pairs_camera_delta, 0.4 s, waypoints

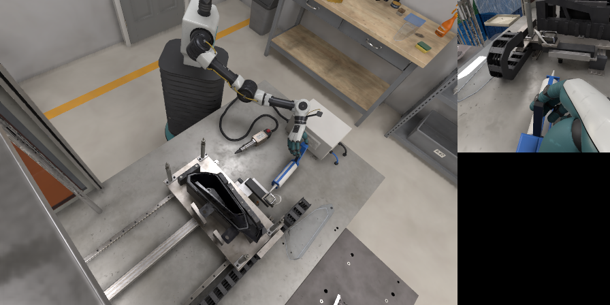R 383 -12 1276, 38 80 46, -69 58 -43, 62, tips 14 9 125, 21 86 126, 4 86 125, -13 84 121, -28 85 109. Base. Camera 1182, 11 -50 -86

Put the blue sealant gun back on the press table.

position x=-32 y=-18 z=+12 rotation rx=+1.3 ry=-1.1 rz=-1.4 grip=-15 thumb thumb_x=+7 thumb_y=+17 thumb_z=-1 index index_x=-1 index_y=-7 index_z=+0 middle middle_x=+0 middle_y=-11 middle_z=-2 ring ring_x=+0 ring_y=+0 ring_z=+0 little little_x=+0 little_y=+1 little_z=+0 | base forward=+0 left=+0 turn_left=+0.0
